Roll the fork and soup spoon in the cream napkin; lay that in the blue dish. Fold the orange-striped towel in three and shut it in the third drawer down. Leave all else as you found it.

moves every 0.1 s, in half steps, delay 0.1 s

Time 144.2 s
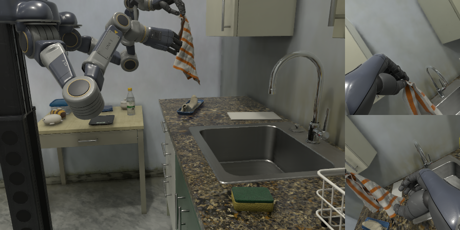C516 R500509531528537588595500470032t515523624i521570625m504571625r487571622l472573609e441541437 L511481565565570471431571516000t513453623i522446627m503453625r487453622l472451609e445532619

hold
hold
hold
hold
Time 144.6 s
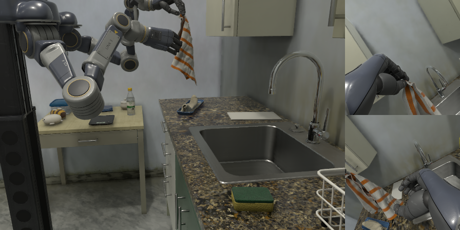C516 R500509531528537588595500470032t515523624i521570625m504571625r487571622l472573609e441541437 L511481565565570471431571516000t513453623i522446627m503453625r487453622l472451609e445532619

hold
hold
hold
hold
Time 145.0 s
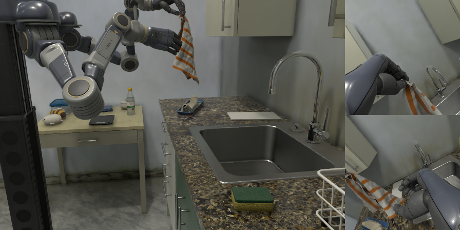C516 R500509531528537588595500470032t515523624i521570625m504571625r487571622l472573609e441541437 L511481565565570471431571516000t513453623i522446627m503453625r487453622l472451609e445532619

hold
hold
hold
hold
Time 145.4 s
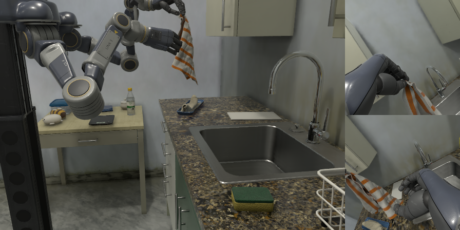C516 R500509531528537588595500470032t515523624i521570625m504571625r487571622l472573609e441541437 L511481565565570471431571516000t513453623i522446627m503453625r487453622l472451609e445532619

R506526498510492495500t500499500i500501500r500501500l501501500 L490492499
R514552499523484491500 L482486499
R516558497529480490500l500501500e411582509 L478484497
R516556497529480488500e422554501 L478484497
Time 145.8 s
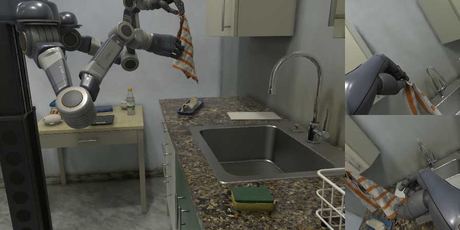C516 R502516531522526594597499477033t515523624i521571625m504571625r487572622l473573609e428554438 L509479564565570471431571516000t513453623i522446627m503453625r487453622l472451609e445530619

R514552497527482490500 L480486499
R512546499523484491500 L484488499
R512540499521488491500 L486488499
R514536497516490493500e490502497 L486490499
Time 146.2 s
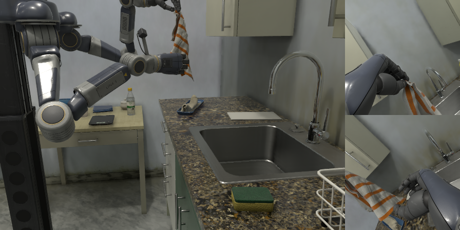C516 R505527531510507599599495490033t515522624i521571625m504571625r487572622l472574609e419556435 L506477564566570471431571515000t513453623i522446627m503453625r487453622l472451609e446528619

R512532495514492495500 L486490499
R508528500514490495500 L486490501
R510532507516488493500 L484490501
R513542511523484489500 L482486501
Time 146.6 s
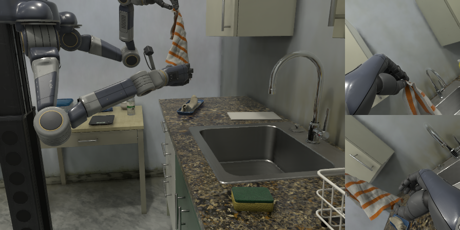C516 R508533530503494600600492497033t515522624i521571625m504571625r487572622l472574609e415567447 L503475564565570472431571516000t513453623i522446627m503453625r487453622l472451609e447526619

R517546517525482490500 L482486499
R518544525523484489500 L486490499e500486508
R520536535519488491500 L488490497e500488508
R521530543516490493500 L488492499e502494500
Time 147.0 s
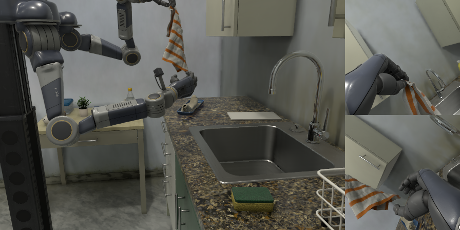C516 R511543535490477597599485507033t515522624i521571625m504571625r487572622l472574609e419572462 L501472563565570472431571515000t513453623i522446627m503453625r487453622l472451609e447523620

R521524549514492495500 L488494499
R521520551512492495500e545492547 L490494499
R516514541510494497500e535492544 L492494500
R505506520e517496523
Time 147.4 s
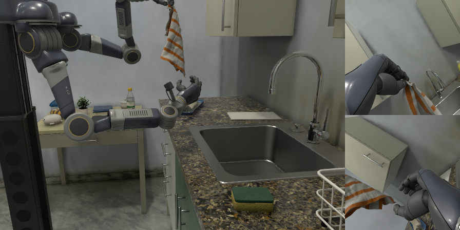C516 R516548545482467593597479512033t515522624i521571625m504571625r487572622l472574609e428571471 L499471563566570471431571515000t513453623i522446627m503453625r487453622l472451609e447522620

R498500504
hold
hold
hold
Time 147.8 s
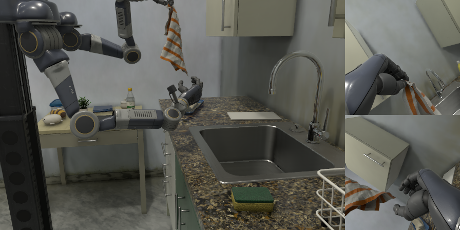C516 R517548547482466592597479512033t515522624i521571625m504571625r487572622l472574609e428571472 L499471563566570471431571515000t513453623i522446627m503453625r487453622l472451609e447522620

hold
hold
hold
hold
